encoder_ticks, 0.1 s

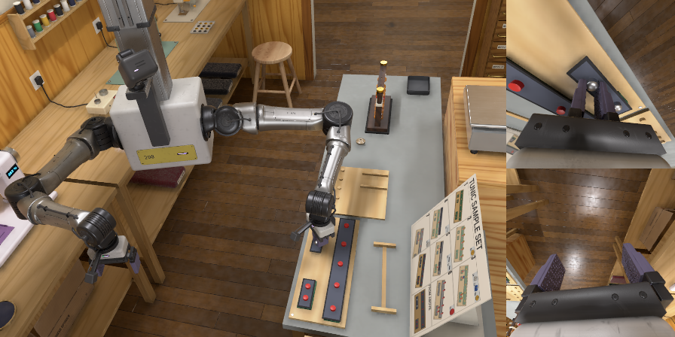R joints 98 21 -87 83 97 -97 62, 576 -71 237, 0 0 -100, 0 -100 0, 94. L joints 30 88 -46 111 83 -76 -44, 378 510 35, -1 -1 -100, -92 -38 1, 17. Torso joints 237. Base. Camera 1348 426 1243, -74 -8 -66, 1 99 -12
3162,2291,1062,2988,3146,944,2753,94,2392,3044,1521,3309,2989,1184,1545,17,237,0,0,2048

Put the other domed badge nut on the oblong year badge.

3162,2291,1062,2989,3147,944,2754,94,2394,3032,1526,3299,2980,1176,1220,12,237,0,0,2048
